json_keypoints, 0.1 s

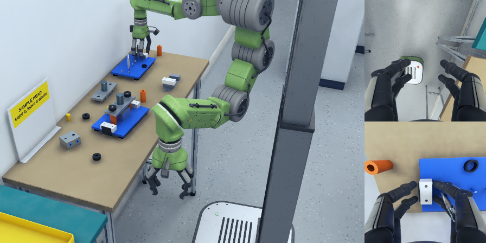R 597 -418 917, 0 0 -100, 11 99 0, 33, tips 18 -24 146, 18 24 146, -18 24 146, -18 -24 146. L 223 504 986, 0 0 -100, 100 6 0, 60, tips 18 38 147, 18 -38 147, -18 -38 147, -18 38 147. Base. Camera 4 1370 1836, 17 -80 -57, -97 -23 2
{"right": {"points": [596.7, -418.1, 1037.4, 593.8, -444.2, 917.4, 599.6, -391.8, 917.4], "thumb": [18.4, -24.3, 145.9], "index": [18.4, 24.4, 145.9], "middle": [-18.4, 24.5, 146.0], "ring": [-18.4, -24.4, 146.1]}, "left": {"points": [223.5, 504.1, 1106.1, 263.3, 506.7, 986.1, 183.5, 501.8, 986.1], "thumb": [18.4, 38.1, 146.8], "index": [18.4, -37.9, 146.9], "middle": [-18.4, -37.9, 146.9], "ring": [-18.4, 37.9, 146.8]}, "base": [0.0, 0.0, 0.000]}

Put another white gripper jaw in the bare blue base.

{"right": {"points": [596.9, -418.0, 1037.5, 593.8, -446.0, 917.6, 600.0, -390.2, 917.5], "thumb": [18.4, -26.1, 146.9], "index": [18.4, 26.1, 146.9], "middle": [-18.4, 26.2, 147.0], "ring": [-18.4, -25.5, 146.1]}, "left": {"points": [223.2, 504.0, 1106.2, 263.4, 506.6, 986.2, 183.2, 501.6, 986.2], "index": [18.4, -38.2, 146.9], "middle": [-18.4, -38.2, 146.9], "ring": [-18.4, 38.3, 146.9]}, "base": [0.1, -0.1, 0.000]}
